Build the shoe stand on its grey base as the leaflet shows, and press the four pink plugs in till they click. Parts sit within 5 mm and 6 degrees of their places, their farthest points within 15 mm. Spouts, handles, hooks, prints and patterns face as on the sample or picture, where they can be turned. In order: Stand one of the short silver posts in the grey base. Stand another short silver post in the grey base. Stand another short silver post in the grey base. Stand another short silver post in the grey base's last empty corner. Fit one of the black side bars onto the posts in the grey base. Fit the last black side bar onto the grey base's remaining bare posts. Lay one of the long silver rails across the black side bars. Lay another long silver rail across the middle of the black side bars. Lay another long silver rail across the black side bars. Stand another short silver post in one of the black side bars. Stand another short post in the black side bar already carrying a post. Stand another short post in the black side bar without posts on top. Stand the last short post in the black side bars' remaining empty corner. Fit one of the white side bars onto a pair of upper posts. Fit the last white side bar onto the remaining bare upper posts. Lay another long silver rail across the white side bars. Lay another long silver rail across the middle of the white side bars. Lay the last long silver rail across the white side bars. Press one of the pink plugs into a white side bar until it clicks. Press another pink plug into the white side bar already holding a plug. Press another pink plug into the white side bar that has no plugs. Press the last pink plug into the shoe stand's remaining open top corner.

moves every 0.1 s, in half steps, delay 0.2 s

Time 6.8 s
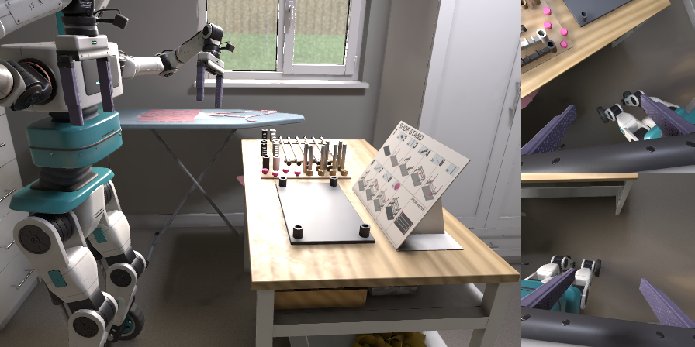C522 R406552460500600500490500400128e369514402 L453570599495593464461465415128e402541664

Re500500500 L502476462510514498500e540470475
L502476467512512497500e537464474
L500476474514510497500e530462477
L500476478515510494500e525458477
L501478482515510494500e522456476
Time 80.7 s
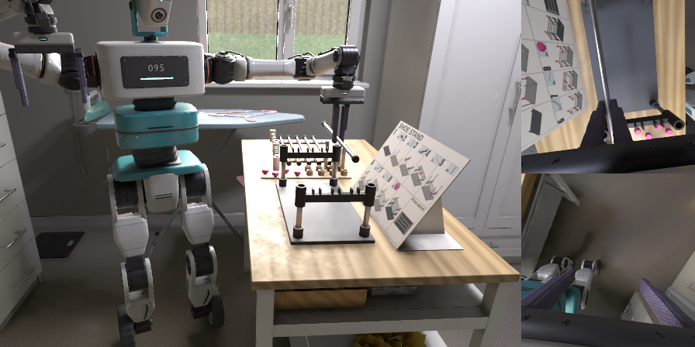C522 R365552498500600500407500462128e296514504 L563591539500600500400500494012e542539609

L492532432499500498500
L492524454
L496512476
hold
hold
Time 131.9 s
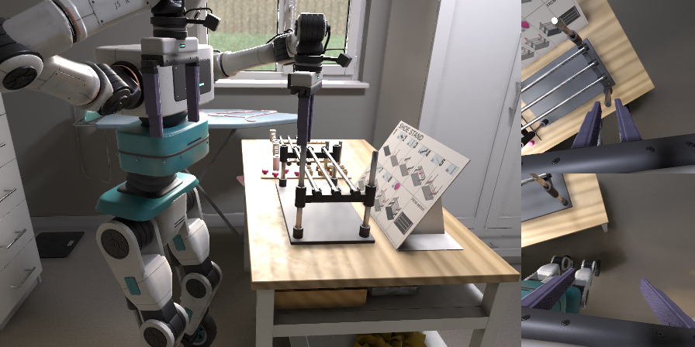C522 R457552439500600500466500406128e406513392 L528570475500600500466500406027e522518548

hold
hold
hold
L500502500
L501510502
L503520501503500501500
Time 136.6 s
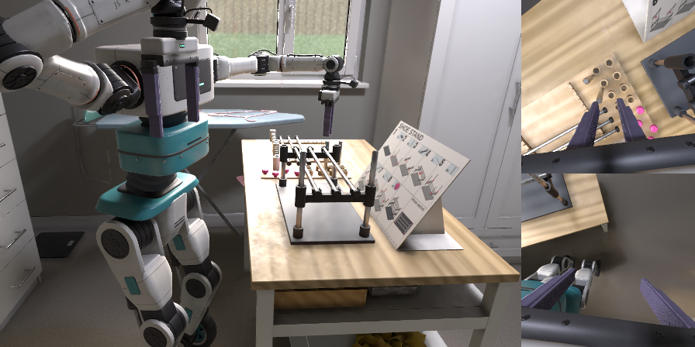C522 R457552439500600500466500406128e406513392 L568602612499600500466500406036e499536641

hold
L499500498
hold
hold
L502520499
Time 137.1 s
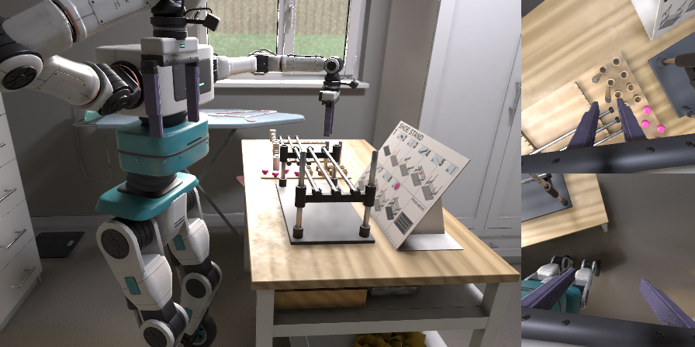C522 R457552439500600500466500406128e406513392 L569602614500600500466500406036e499536641

L504540498
L504554498499500498500
L502558499
L500548500
L500534500500500500464
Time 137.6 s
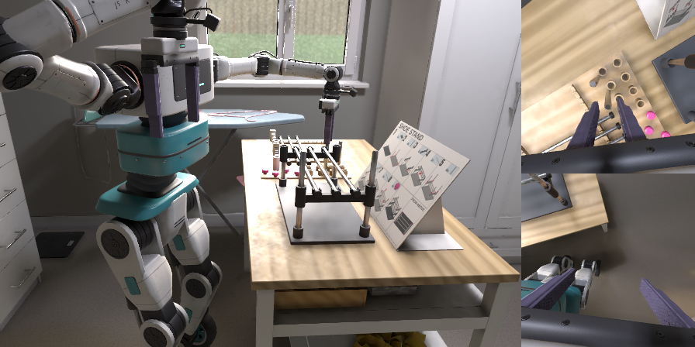C522 R457552439500600500466500406128e406513392 L569613613500600500466500406036e499539641

L500518500
L500506500
hold
L500500500
hold
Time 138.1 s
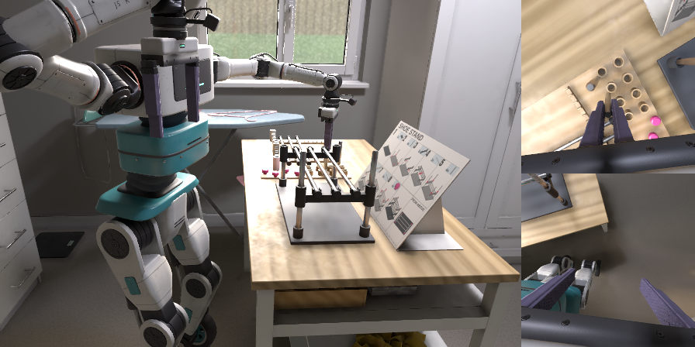C522 R457552439500600500466500406128e406513392 L569618613500600500466500406014e500540640

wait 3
L500474500
L499446498
L500426485
L500416468
L499418444
L498428427
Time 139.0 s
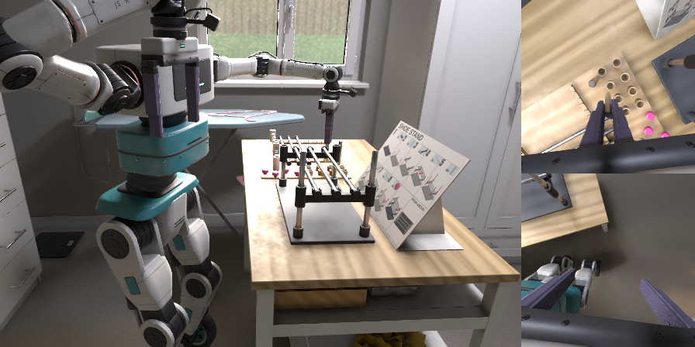C522 R457552439500600500466500406128e406513392 L569605611501600500466500406014e500537640

L500434420e533476469
L501436418
L499436418
L498440416
L500444416
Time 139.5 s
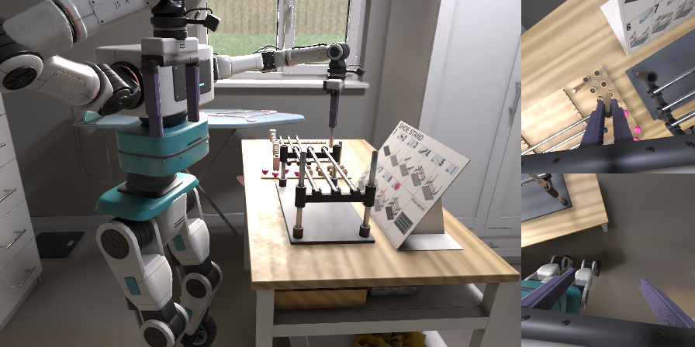C522 R457552439500600500466500406128e406513392 L569585590501600500466501406014e509531632

L501452418
L500466431
L499480451
L500490474
hold
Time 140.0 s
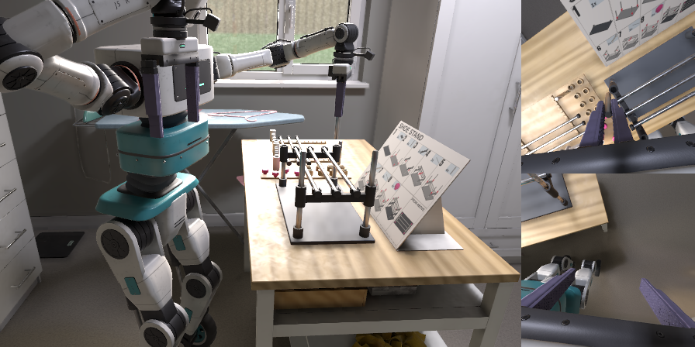C522 R457552438500600500466500406128e406513392 L569573569500600501466501406014e518527619

hold
hold
L501520502
L502538504e497508508
L503540501
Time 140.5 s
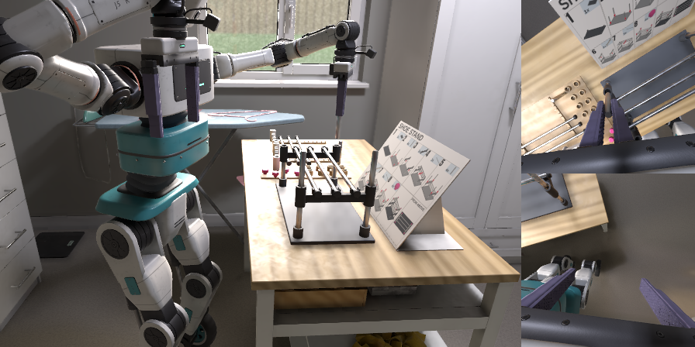C522 R457552439500600500466500406128e406513392 L569572567501600500466500406014e518527619

L500532500
L501526502501500502500
L501518502
L501520502
hold
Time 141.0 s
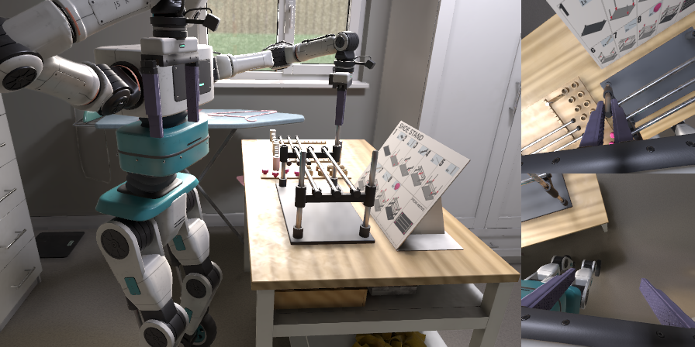C522 R457552439500600500466500406128e406513392 L569580568500600500466500406014e518529620

hold
L501510502
L501502502500500500514
hold
hold
L500500500
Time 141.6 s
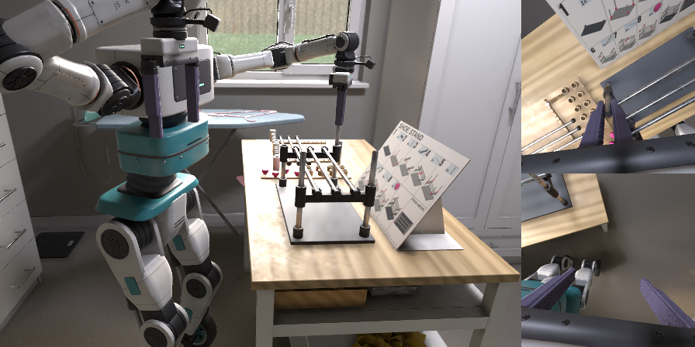C522 R457552439500600500466500406128e406514392 L569580568500600500466500406014e518529620

L500500500
hold
L500492500
L500456500
L499426498
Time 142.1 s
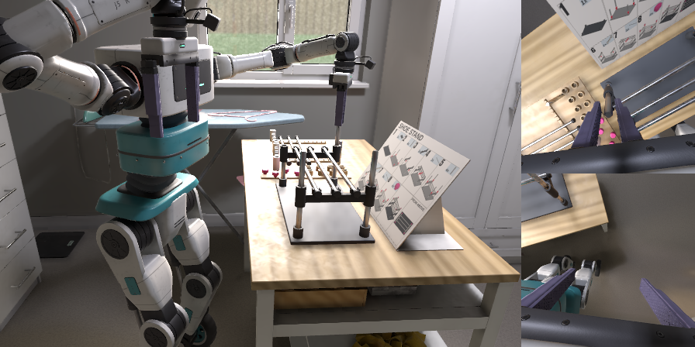C522 R457552439500600500466500406128e406514392 L569579568500600500466500406028e518529620

L499448498
L500486500
hold
L501502502500500500472
hold
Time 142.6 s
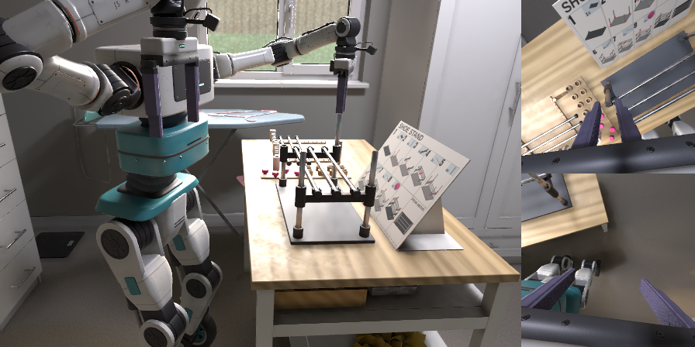C522 R458552439500600500466500406128e406514392 L569569568500600500466500406028e519525618

hold
hold
hold
hold
L500502500
L500512500501500502500
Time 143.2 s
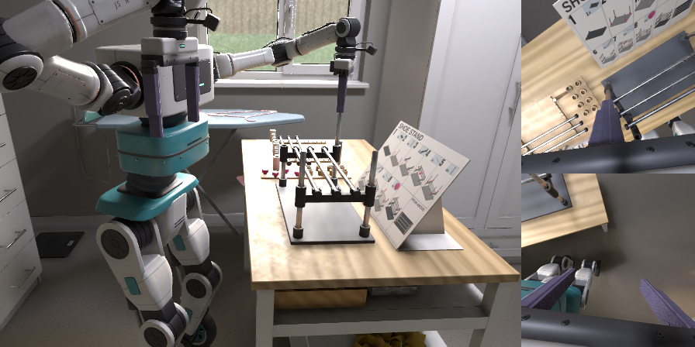C522 R457552439500600500466500406128e406514392 L569569568500600500466500406000e519525618

L501522502502500504500
L501528502
L502540504502500504500
L502552506
L502562506e502516504
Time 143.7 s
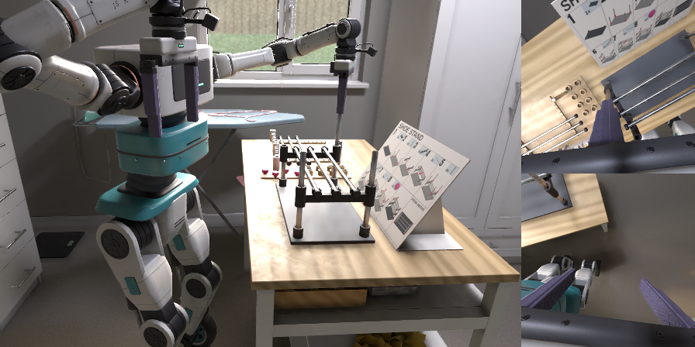C522 R457552438500600500466500406128e406513392 L569570567500600500466500406000e519526618

L502564506502500506500e500514504
L502562506
L502554506
L502556506
hold
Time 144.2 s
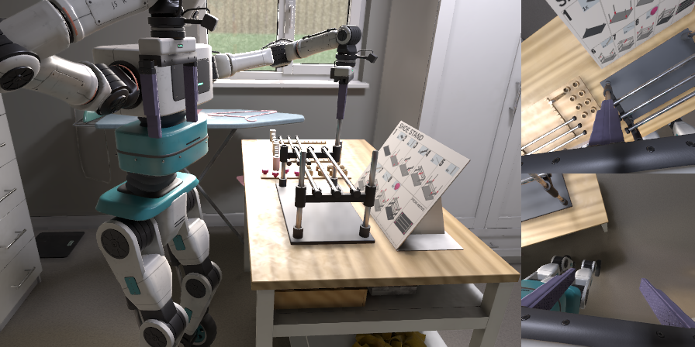C522 R456552438501600500466500406128e406513392 L569575567500600500466500406000e519527618

hold
L500530504503500501500
L499504503500500500510
L500482506500500500507
L505464517499500498523
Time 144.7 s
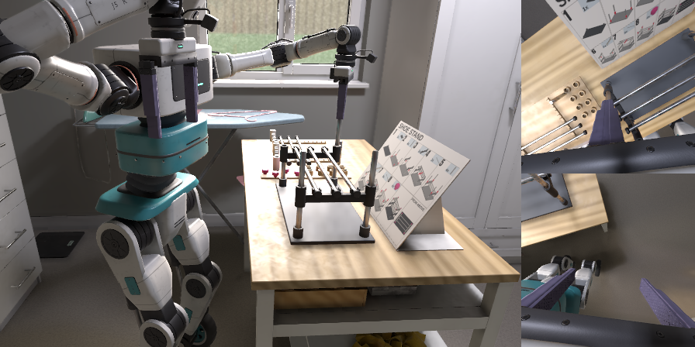C522 R457552438500600500466500406128e406514392 L569575567500600500466500406000e519527619

L513472547
L520498576500498500532
L525528587
L524548581e477512533
L522560575
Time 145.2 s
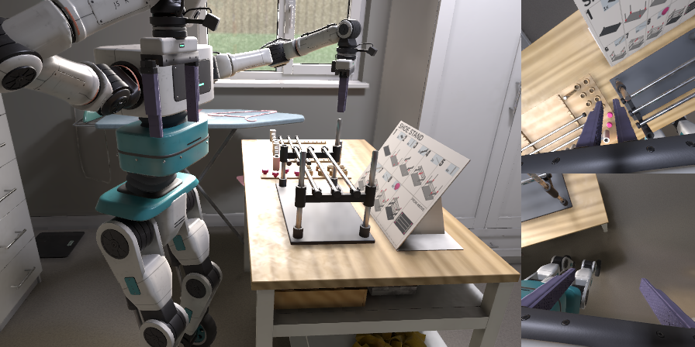C522 R457552439500600500466500406128e406513392 L574573582500600500466500406036e515528624

L521564572
L520570570
L520570570
L519568568
L516562560
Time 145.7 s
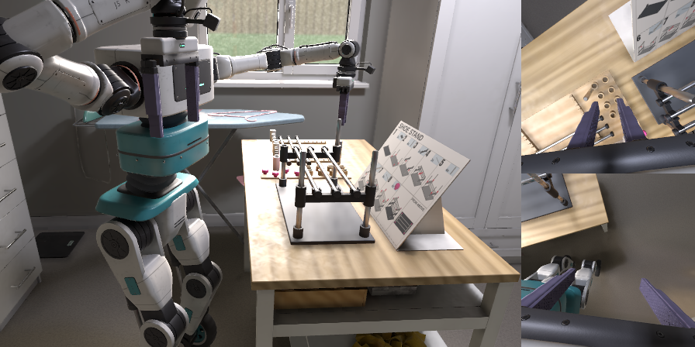C522 R457552439500600500466500406128e406514392 L579591603500600500466500406036e511533630

L513550549
L510536535
L505518517
L502504506
hold
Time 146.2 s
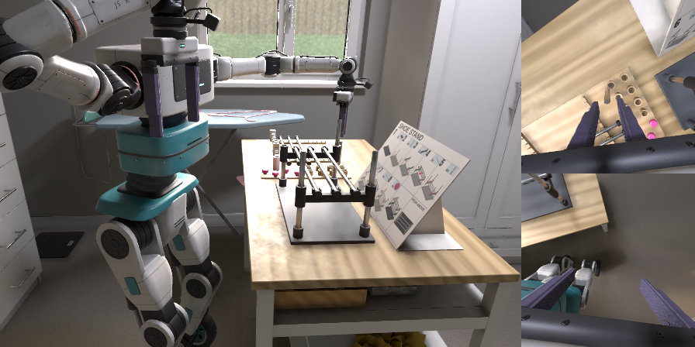C522 R457552439500600500466500406128e406514392 L583603614500600500466500406036e510537632

hold
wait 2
L499520498
L498540496
L499552498
L500554500
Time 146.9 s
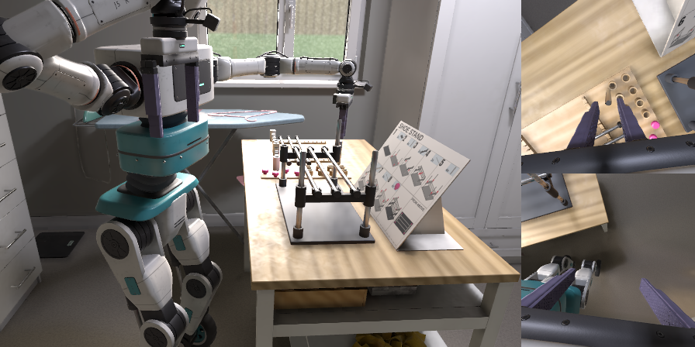C522 R457552439500600500466500406128e406514392 L583607614500600500466500406036e510538632

L500546500
L500532500500500500464
L500516500
L500506500
L500502500
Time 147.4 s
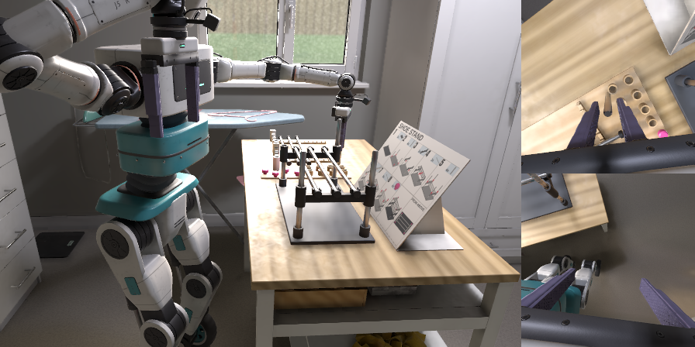C522 R457552439500600500466500406128e406514392 L583618614500600500466500406036e510542631

hold
hold
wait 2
L500474500e499484503
L497444497
L483424485
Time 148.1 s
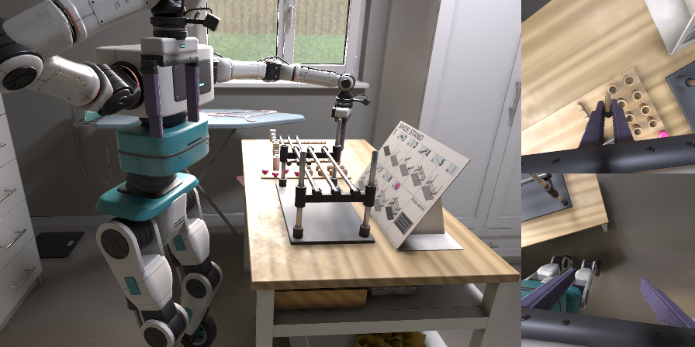C522 R458552439500600500466500406128e406514392 L583616614500600500466500406014e510540631

L464418471
L445428456
L429444443
L425452438
L424456436
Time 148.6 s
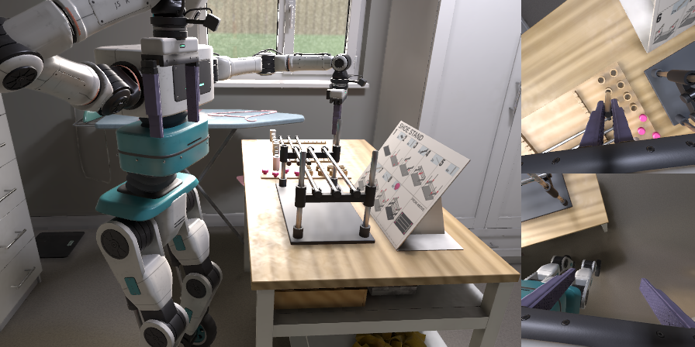C522 R457552439500600500466500406128e406514392 L571596604501600501466501406014e504536638

L422454437
L422454437
L424452436
L424452436e503484497
L423456434e508478493
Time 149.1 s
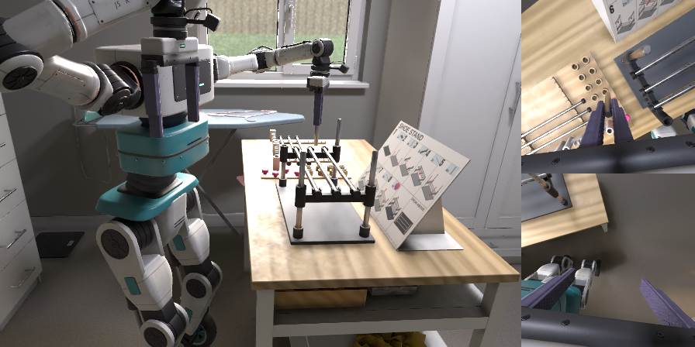C522 R457552439500600500466500406128e406513392 L550583587501600501467501406014e500534640

L421460433
L421466433
L424474436
L438482448
L454490461
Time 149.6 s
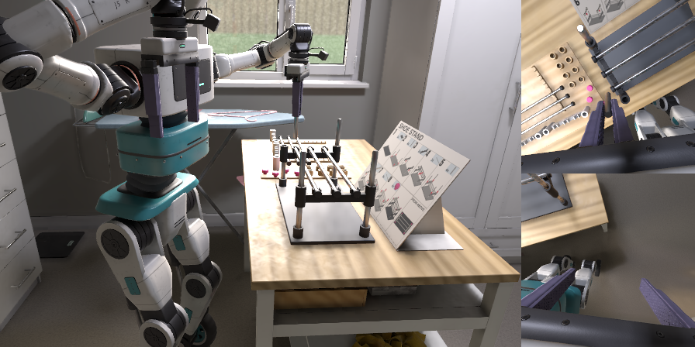C522 R457552439500600500466500406128e406513392 L528573570501600501467501406014e504529637

L476496478
hold
hold
hold
L501520497
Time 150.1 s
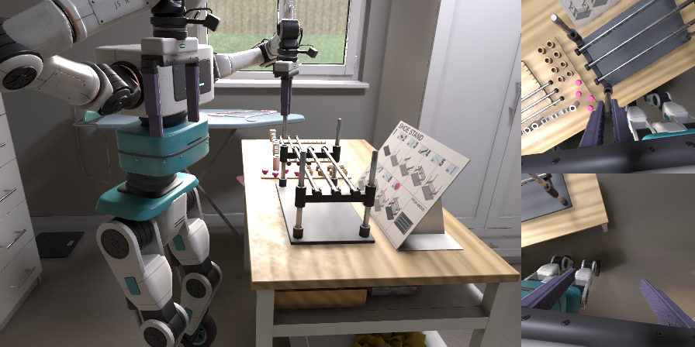C522 R457552439500600500466500406128e406513392 L522572565500600500466500406014e506527634

L501538497497502499500
L502538499
L500530500
L500524500501500502500
L500516500
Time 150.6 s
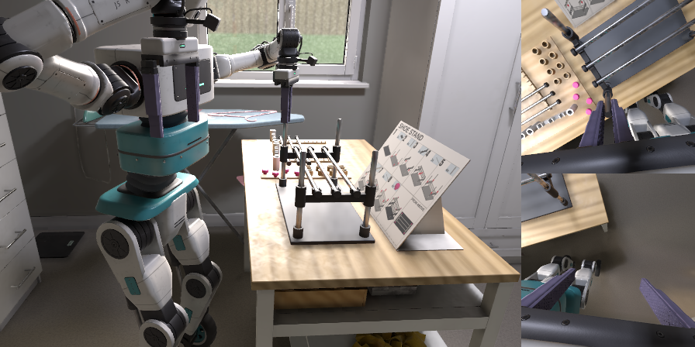C522 R457552439500600500466500406128e406513392 L522580564500600499466499406014e505530636

L500514500
hold
hold
L499508498
L499502498500500500514
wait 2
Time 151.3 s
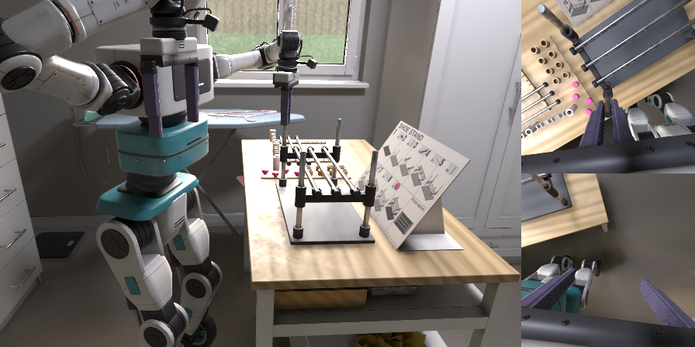C522 R457552439500600500466500406128e406514392 L522580564500600500466500406014e505530635

hold
L502500499
hold
L500492500
L500456500
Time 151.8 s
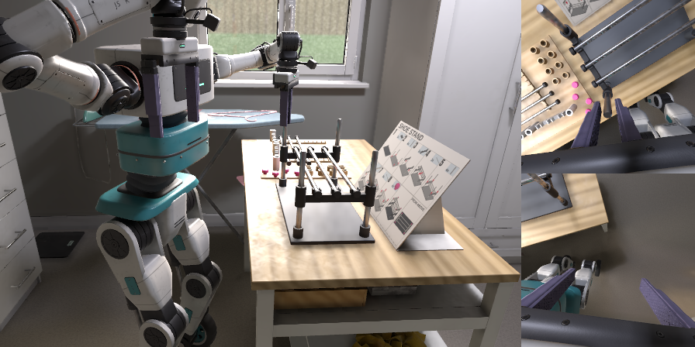C522 R457552439500600500466500406128e406513392 L522580564500600500466500406028e506530635

L500426500
L500448500
hold
hold
L500502500500500500472
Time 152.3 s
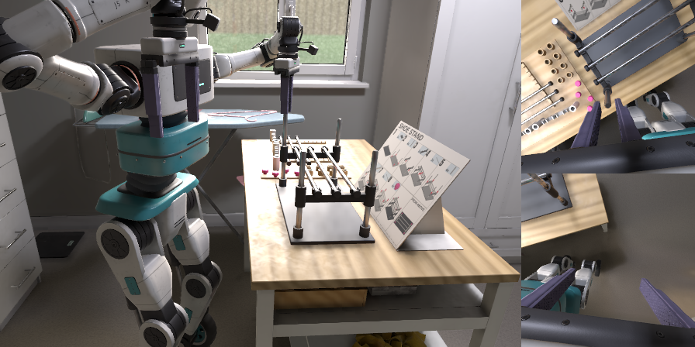C522 R457552439500600500466500406128e406513392 L522569564500600500466500406028e507527634

hold
hold
hold
hold
hold
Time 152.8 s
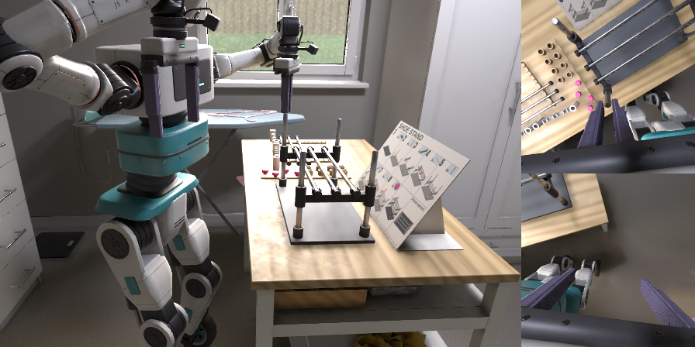C522 R457552439500600500466500406128e406513392 L522569564500600500466500406000e507527634

L500502500
L500508500
L499516503501500502500
L499520503
L499530503502500504500e494502507
L501542502
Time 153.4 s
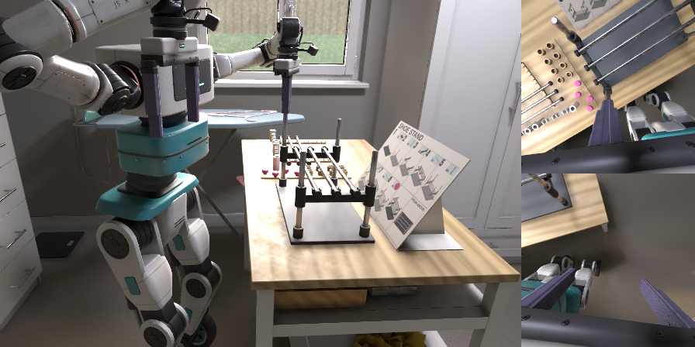C522 R457552438500600500466500406128e406513392 L522570564500600500466500406000e507528634

L501550502
L499554503
L500552504502500504500
L500542504
hold
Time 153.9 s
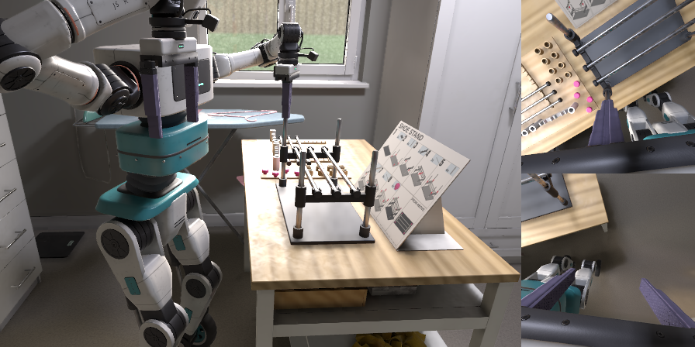C522 R457552438500600500466500406128e406513392 L523575564500600500466500406000e506528635

hold
L499522503501500502500
L499502503500500500500
L499482509499502498500
L498464522499506498510
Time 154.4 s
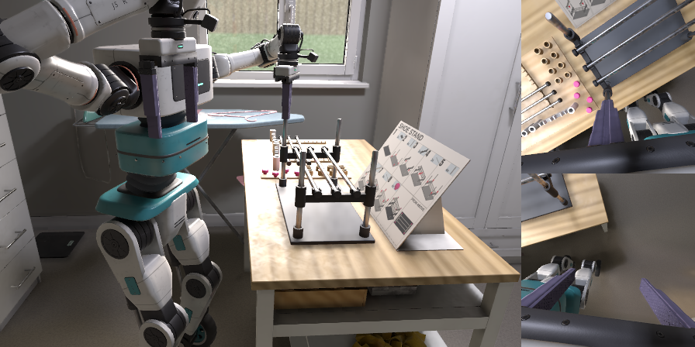C522 R457552438500600500466500406128e406514392 L523575564500600500466500406000e506528634

L497474555500514500500
L498500585500522500516
L499522598500526500500
L496532597500528500509
L496536595500528500500
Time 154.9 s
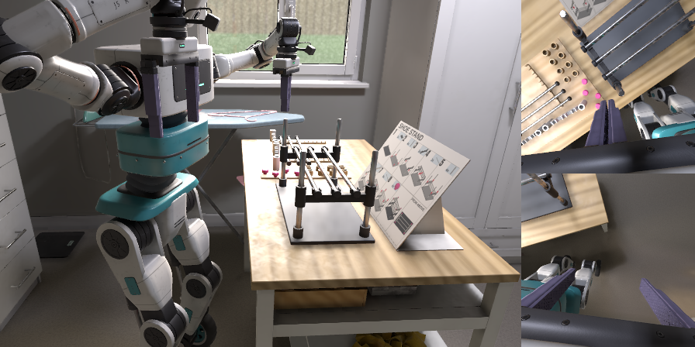C522 R458552439500600500466500406128e406513392 L522571579500600499454499411016e492532645

L496538595502526499505
L498540596502526499500
L498540596502526499500e417522519
L497538594502526499500e427522511
L497538594502528499500
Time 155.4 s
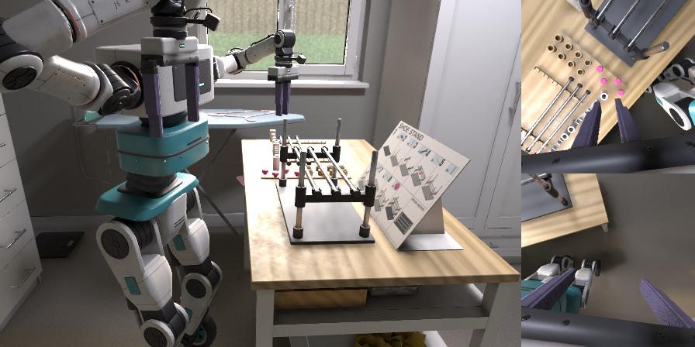C522 R457552439500600500466500406128e406514392 L521582605500600499433499426028e467539655

L497540594502528499500e435496505
L496540597502526499500
L498538596502526499500
L497538594502528499500
L497538594502528499500
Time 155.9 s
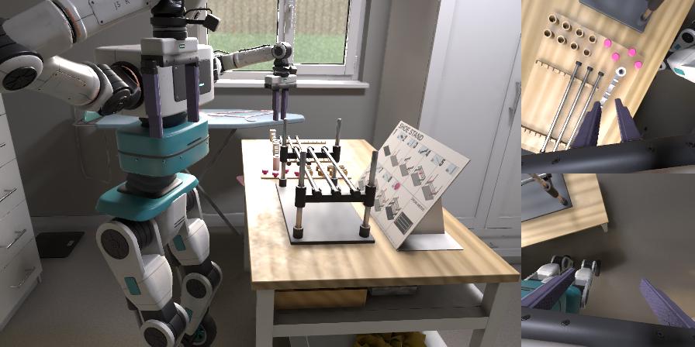C522 R457552439500600500466500406128e406514392 L521593632500600499417499445028e450540656

L497538594502526499500e480506498
L498540596502526499500
L500540595502526499500
L497538594502526499500
L497538594501528497500
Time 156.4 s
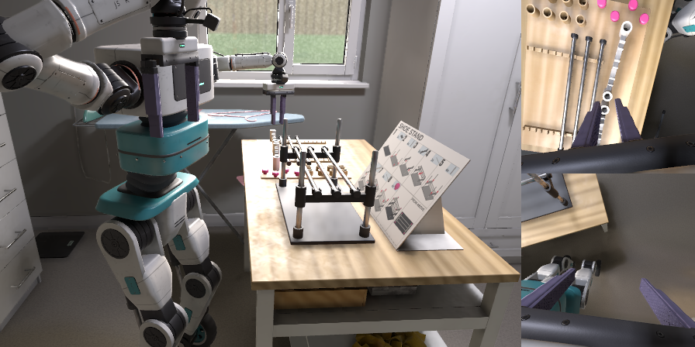C522 R457552439500600500466500406128e406513392 L520604659499600499405499468028e445540656

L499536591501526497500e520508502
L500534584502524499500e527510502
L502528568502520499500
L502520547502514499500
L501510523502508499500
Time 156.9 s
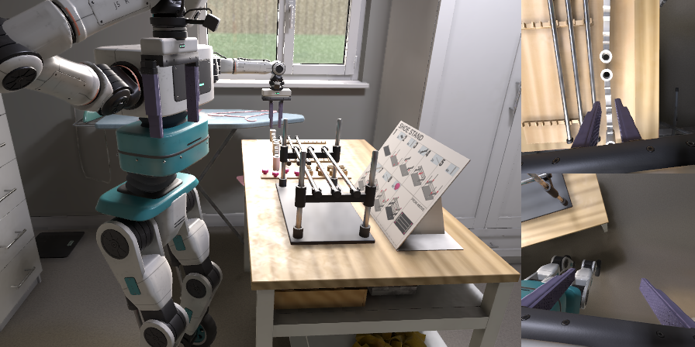C522 R457552439500600500466500406128e406513392 L519614684499600499400499491028e450541656

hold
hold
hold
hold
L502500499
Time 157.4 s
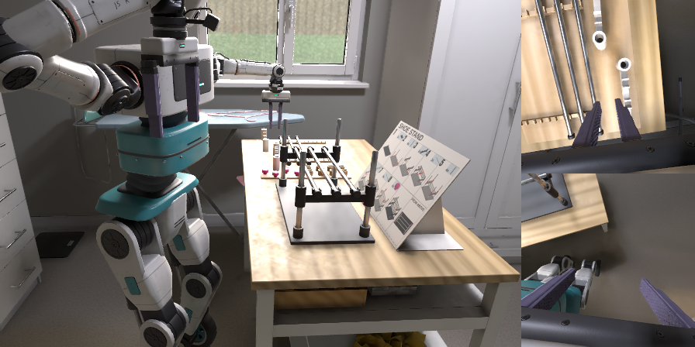C522 R457552439500600500466500406128e406513392 L519616689500600500400500496028e452541656

hold
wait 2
L485498506500500500511
L469498513500500500512
L456496518
L452496520
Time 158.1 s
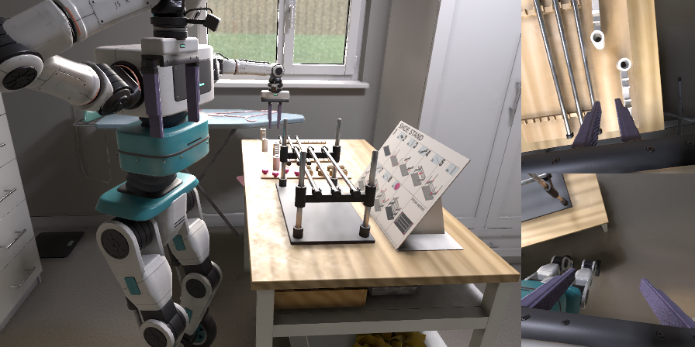C522 R458552439500600500466500406128e406513392 L516616690500600500400500496028e449541656

L459498517
L470498512
L485500506
hold
L500500500
